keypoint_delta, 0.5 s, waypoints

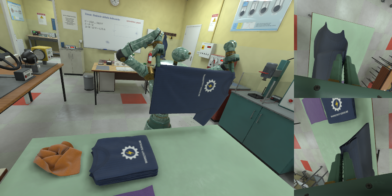R 94 156 887, 13 87 -47, -22 49 84, 4. L 705 155 1047, 12 87 -47, 23 -49 -84, 6. Base. Camera 1459, 5 41 91, 99 -13 0

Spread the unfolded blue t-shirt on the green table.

R498554507492516527493508522 L498554507496513520493511531 B500500500
